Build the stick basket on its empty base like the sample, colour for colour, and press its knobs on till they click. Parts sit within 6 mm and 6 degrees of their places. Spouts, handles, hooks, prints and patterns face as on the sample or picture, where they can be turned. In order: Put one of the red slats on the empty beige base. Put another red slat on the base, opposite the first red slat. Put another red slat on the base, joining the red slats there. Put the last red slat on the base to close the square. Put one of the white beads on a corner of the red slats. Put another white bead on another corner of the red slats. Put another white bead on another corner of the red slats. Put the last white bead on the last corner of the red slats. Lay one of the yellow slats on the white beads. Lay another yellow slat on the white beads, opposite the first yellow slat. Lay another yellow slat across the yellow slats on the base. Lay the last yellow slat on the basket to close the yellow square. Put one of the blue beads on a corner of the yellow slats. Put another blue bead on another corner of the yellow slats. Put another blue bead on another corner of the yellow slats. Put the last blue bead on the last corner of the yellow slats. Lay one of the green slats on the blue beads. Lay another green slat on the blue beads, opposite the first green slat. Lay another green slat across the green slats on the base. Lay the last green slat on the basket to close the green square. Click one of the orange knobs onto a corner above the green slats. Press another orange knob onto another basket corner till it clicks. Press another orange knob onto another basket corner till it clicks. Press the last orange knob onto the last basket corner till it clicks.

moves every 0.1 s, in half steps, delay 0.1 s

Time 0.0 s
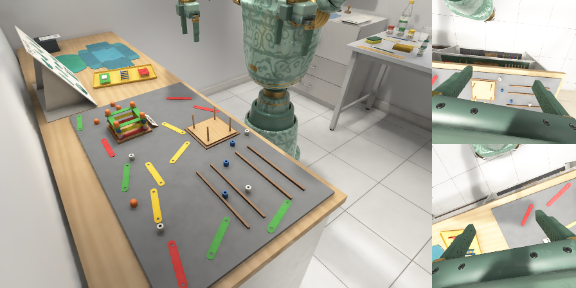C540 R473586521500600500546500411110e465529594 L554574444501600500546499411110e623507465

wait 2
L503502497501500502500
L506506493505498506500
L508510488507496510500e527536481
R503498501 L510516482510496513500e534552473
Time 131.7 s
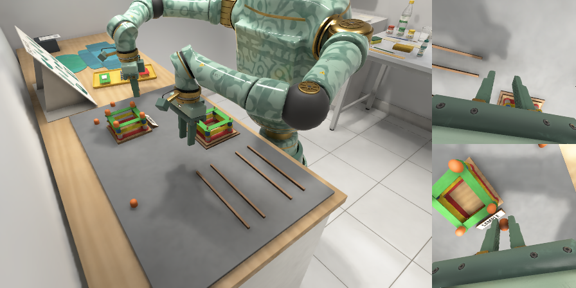C540 R431615455499600500479500598017e438556527 L472620389489599491439500579033e540571356

R608500448e496498449 L431504415491494513500
R608500448 L431506415491496513500
R607500449 L432508414491496513500
R607502451 L432510414490494511500
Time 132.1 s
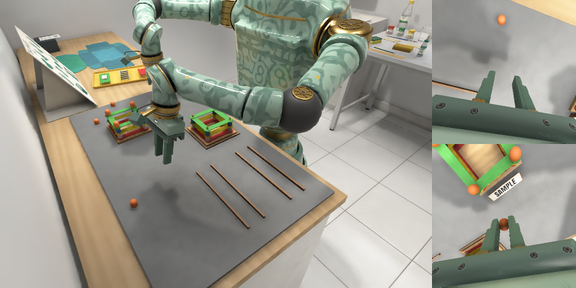C540 R454615444500600500479500598017e437556515 L458622370481597485436500577033e537574358

R603504451 L434514418488494512500
R596506454497500499500 L437518425489496514500
R580512463 L451526441491496513500
R560514473 L466528459492496510500
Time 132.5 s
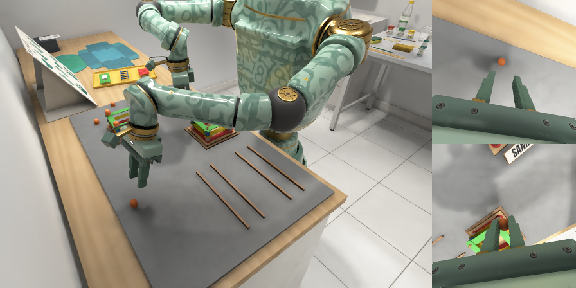C540 R473617435499600500479500598017e440559499 L445626355475594478434500575033e531577364

R534510487 L481518478
R512504497 L492506493495498504500
R503500501
hold
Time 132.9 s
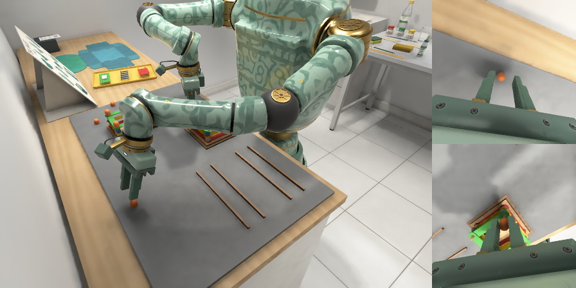C540 R478618433500600499479501598017e440560496 L443628352473593475432500574033e530578365

R500500500 L501500502
R500506500
R498514501
R498518501
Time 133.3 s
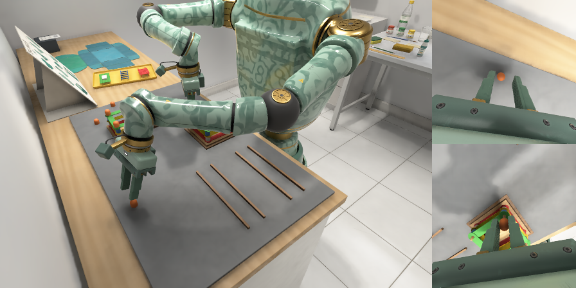C540 R477620433500600499479501598017e440561496 L443629352472593474432500574033e530578365

R500518500
R500516500
R501514502
R501510502
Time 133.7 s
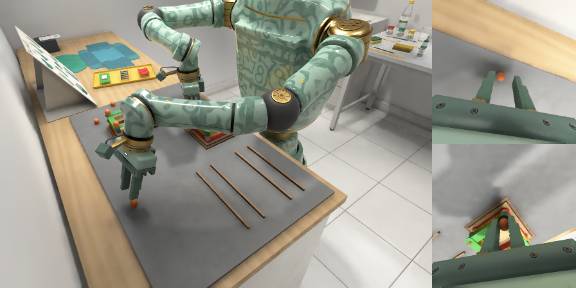C540 R477623433500600499479501598017e440563496 L443629352472593474432500574033e530578365

R503512501
hold
hold
R500504500
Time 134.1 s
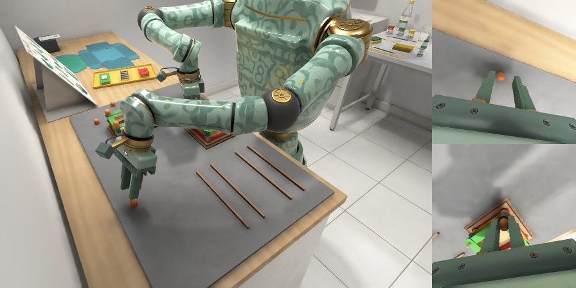C540 R477624433500600499479501598017e440563496 L443629352472593474432500574033e530578365

R501498502500500500513
hold
hold
R502498499
hold
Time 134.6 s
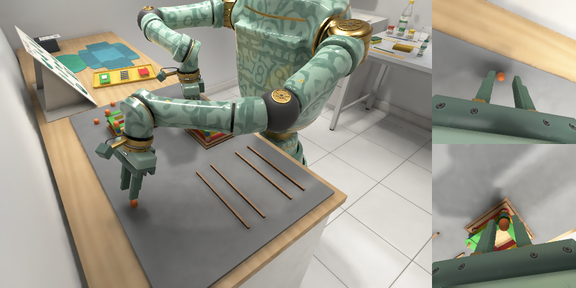C540 R477623433500600499479501598030e440563496 L443629352472593474432500574033e530578365

hold
hold
R499470503
R494444505500498500500
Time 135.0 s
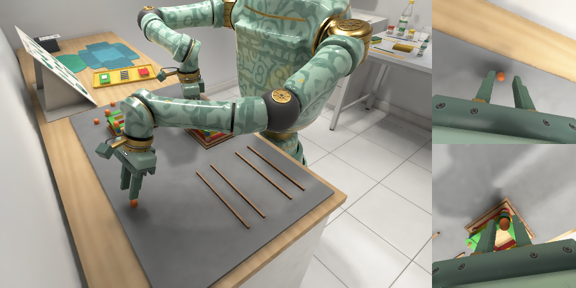C540 R477621433500600499479501598030e440562496 L443629352472593474432500574033e530578365

R472438515500494500500
R447450529500490500503
R422472542502488499500
R411490550502486499500
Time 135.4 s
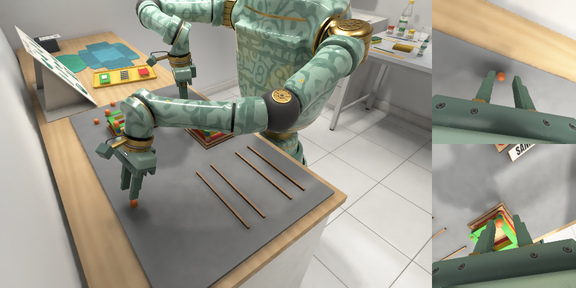C540 R467611438500600499473501596033e438555506 L443629352472593475432500574033e530578365

R407498551500486500500
R407500551501486502500
R407498551501486502500
R407498551501486502500
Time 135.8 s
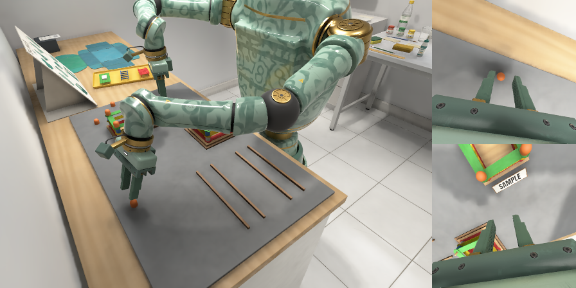C540 R447611449500600499463501593033e438553521 L443629352472593475432500574033e530578365

R407500551501484502500
R407500551501484502500
R407500551500486500500
R407500551502486499500
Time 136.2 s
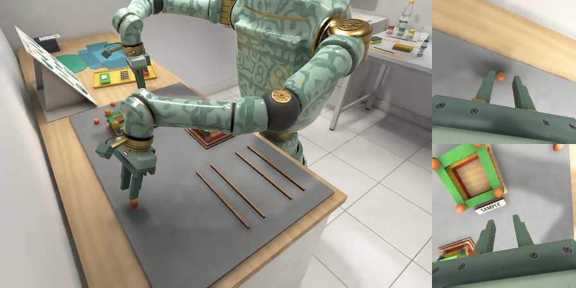C540 R427611460500600499453501588033e439553532 L443629352472593475432500574033e530578365

R406504549501486502500
R406508549501486502500
R409516550501484502500
R411524550501484502500
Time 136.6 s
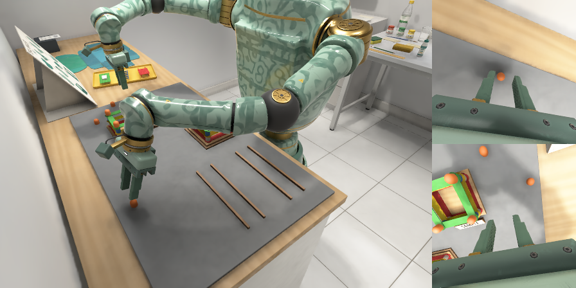C540 R407613470501600500443501582033e439553535 L443629352472593474432500574033e530578365

R419538544501486502500
R432550538501486502500
R454556525501486502500
R477552513501488502500
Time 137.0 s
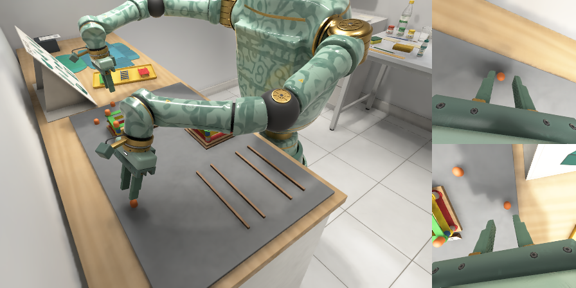C540 R392623478501600500435500576033e439558533 L443629352472593474432500574033e530578365

R493532503501492502500
hold
hold
hold
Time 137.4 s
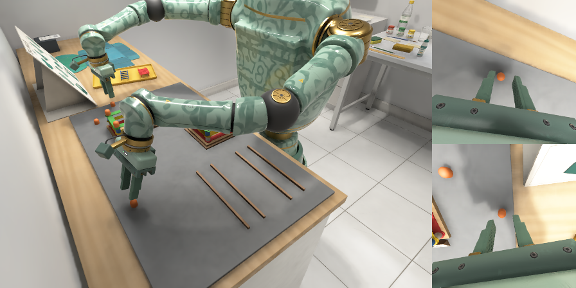C540 R391627479500600500433500574033e438560533 L443629352472593474432500574033e530578365

hold
hold
R501508497 L504514498
R501518493 L505528498
R503524492 L505530498
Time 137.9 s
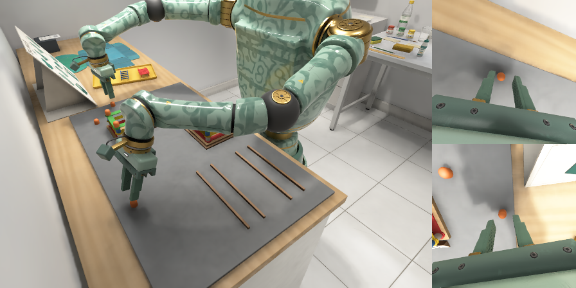C540 R391629478500600500433500574033e438561532 L443632352472593475433500574033e531580365

R502524495 L504524498
R500530500498500501500 L502522499
R501536502 L500520500
R501530502 L501516502
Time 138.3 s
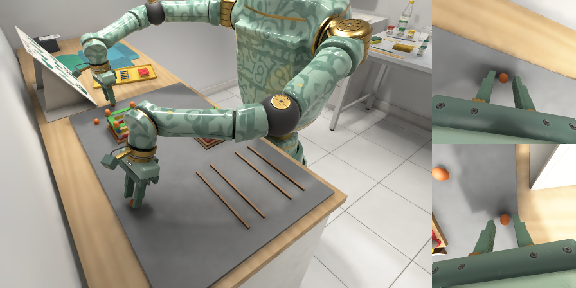C540 R391635477500600500433500574033e438564531 L443637351472593474432500574033e531582366

R502518499 L501512502
hold
hold
hold
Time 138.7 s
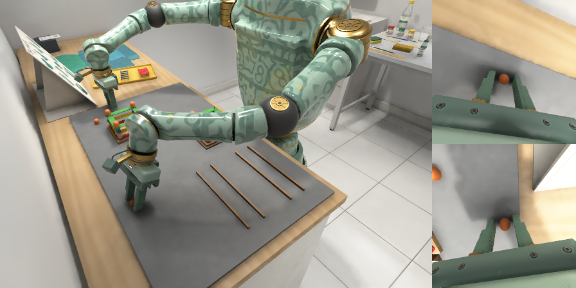C540 R391638477500600500433500574033e438566530 L443638352472593475433500574033e531583366

R501498502500500500475 L503500501502500499475
hold
L500498500500500500500
L500498500
hold
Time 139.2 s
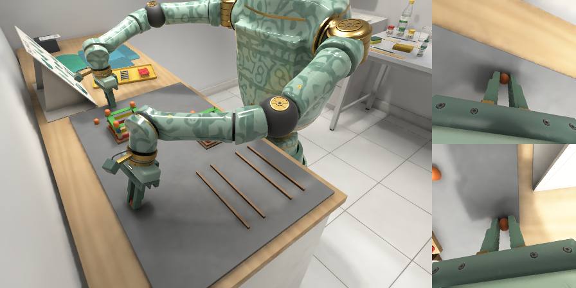C540 R391638477500600500433500574017e438566531 L443638351473593475433500574017e531583366

hold
R505472498 L501494502
R512442492 L501488502
R529422482 L502480499
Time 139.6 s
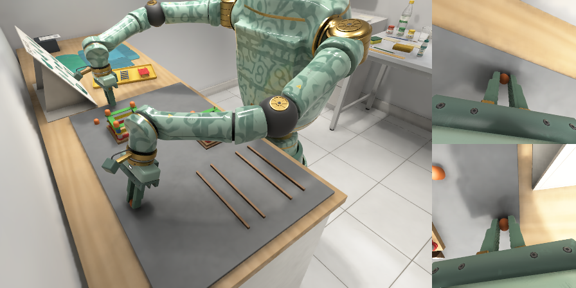C540 R392632477499600500433500574017e438563532 L443637352473593475432500574017e531582366

R549420469 L502478499
R568432456 L503478501
R582450449 L501478502
R589468444 L500476500
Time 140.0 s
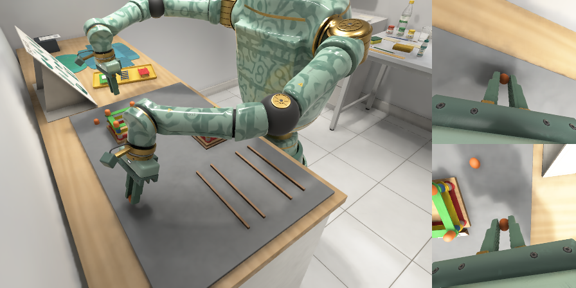C540 R405618468499600500433499574017e439556533 L444633352473593475433500574017e531581365

R592478442 L500476500
R595486439e497486469 L502478499
R595492439499500498500 L502478499
R596496441 L502478499
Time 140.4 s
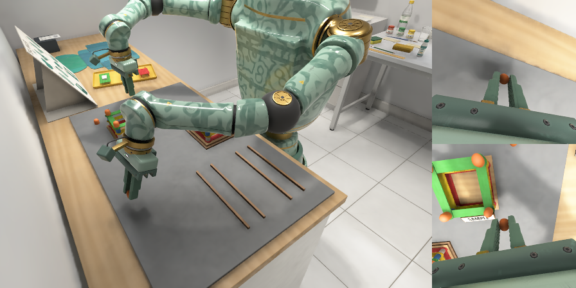C540 R425615456499600500433499574017e438553527 L443629351473593475432500574017e531579365

R594500442 L501478502
R594500442 L501478502
R594498442 L501478502
R594498442 L502478499
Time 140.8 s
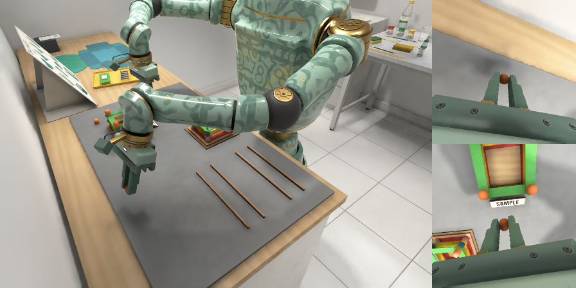C540 R444615444500600500433500574017e438554516 L443624352473593475432500574017e531577364

R594500442 L502476499
R594500442 L500476500
R594498442 L501478502
R594500442 L501480502
